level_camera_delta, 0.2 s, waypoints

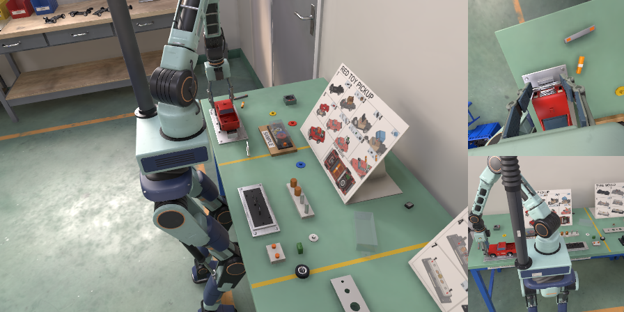R -122 784 1344, 1 100 0, 98 -1 20, 69. Base. Camera 835, -6 63 77, 100 9 0

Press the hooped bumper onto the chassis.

R500499500500500500490 B500500500
